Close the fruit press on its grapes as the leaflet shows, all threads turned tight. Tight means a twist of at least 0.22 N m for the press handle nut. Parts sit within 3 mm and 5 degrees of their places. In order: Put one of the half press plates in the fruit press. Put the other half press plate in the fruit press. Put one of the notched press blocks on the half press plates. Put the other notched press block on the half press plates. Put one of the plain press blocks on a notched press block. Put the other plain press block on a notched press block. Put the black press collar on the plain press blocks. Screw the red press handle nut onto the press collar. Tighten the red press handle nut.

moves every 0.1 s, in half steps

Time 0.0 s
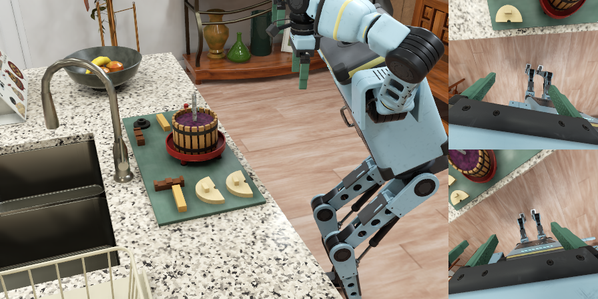C530 R540611624500600500497500600110e555588692 L552627560500600500497500600110e606591510

hold
B504501504
B515503515
B530505529
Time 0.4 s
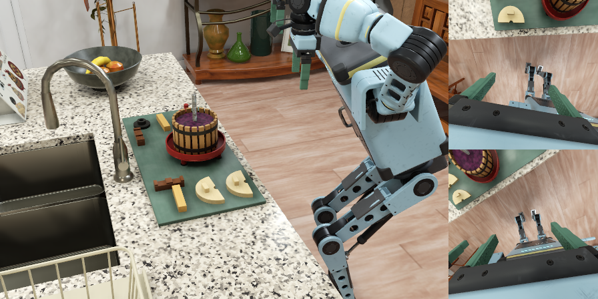C530 R538610621499600499494501600110e552588690 L551626557499600500494500600110e606591509

B544508541
B553510549
B557512553
B556512553
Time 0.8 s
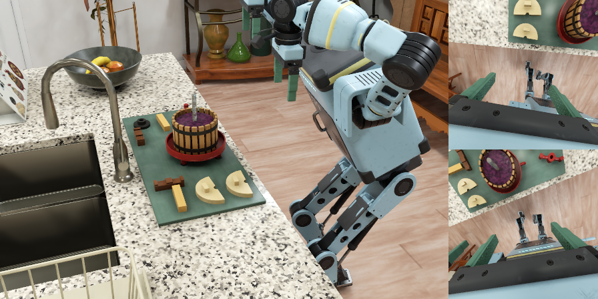C530 R518611604500600499481501598110e523588673 L540627542500600500481500598110e602591501

B551510549
B541508541
B528506528
B514503514
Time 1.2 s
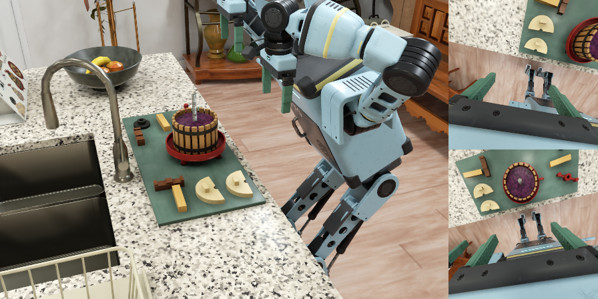C530 R504611584500600500469500595110e501588654 L533627526500600500469500595110e600591493

hold
hold
hold
hold
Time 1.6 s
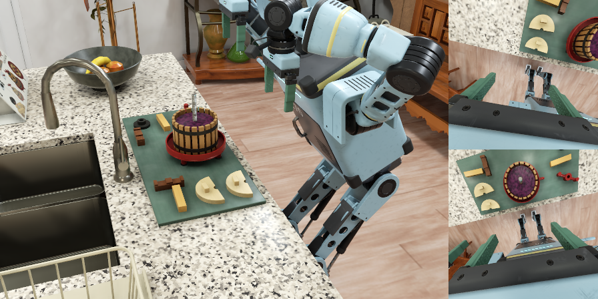C530 R505610584500600499468501595110e500588653 L535627526500600500468500595110e601591493

hold
hold
hold
hold
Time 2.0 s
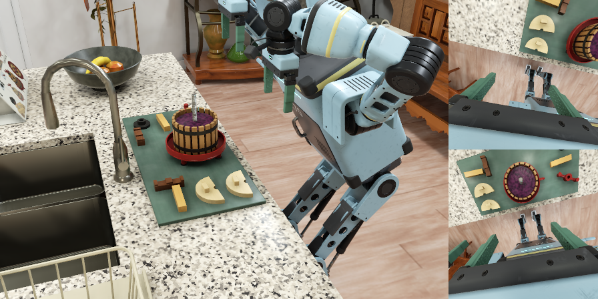C530 R505611584500600499468501595110e500588653 L534627526500600500468500595110e601591493

hold
L501500494500498500500
L503500488501494502500
L508500480502492503500
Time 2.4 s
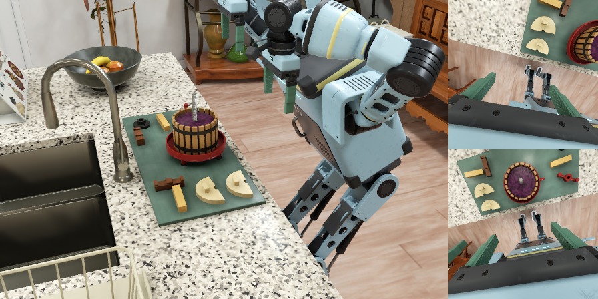C530 R504611584500600499468501595110e500588653 L535627524499600500466499594110e601592492

L510500473502490503500e524512492
L513502466505486504500e529514492
L516504461506482505500e532522487
L520506456508480504500e536528484
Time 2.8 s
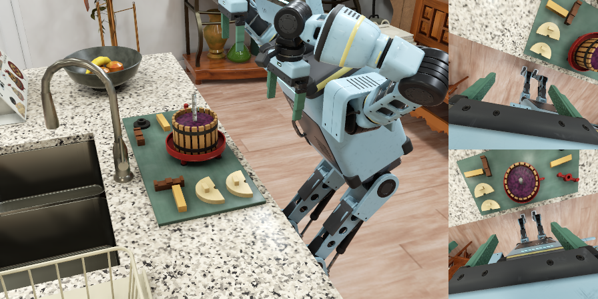C530 R505611584500600499468501595110e500588653 L538628516495600504455494589110e607596490

L522510452508480504500e537532483
L523514449511478505500e538538480
L523518449511478505500e536546479
L523524449512478503500e535552477
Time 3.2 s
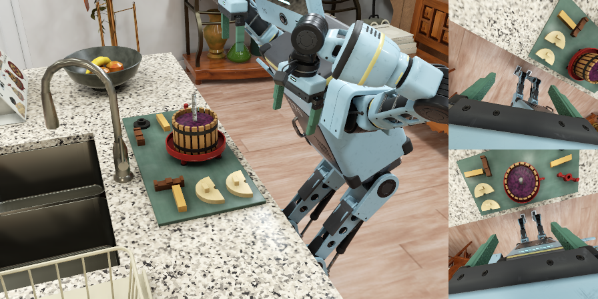C530 R505611584500600499468501595110e500588653 L542631506491599512442485580110e616604485

L524532451515478504500e532558477
L522538455517478503500e530564476
L517544458518480502500e521568475
L511550465520484500500e514572475
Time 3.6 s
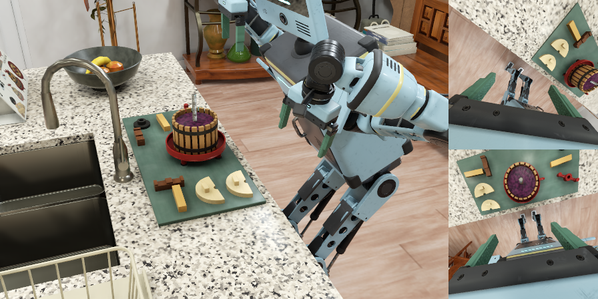C530 R505611584500600499468501595110e500588653 L546638497487597522432475569110e622619480

L505556472520486498500e504574475
L497560482519490496500e495576476
L489560491519492496500
L481562501518496494500e474576477
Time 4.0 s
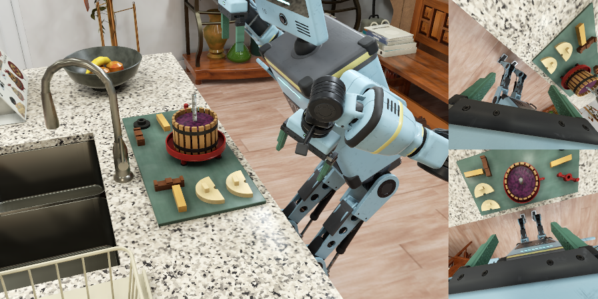C530 R505611584500600499468501595110e500588653 L544653493487592537426466558110e621636474

L474560509517500493500e463572480
Re500500500 L467560519514504492500e453568482
L461556528511506492500e444564484
L454548538509510491500e428556485
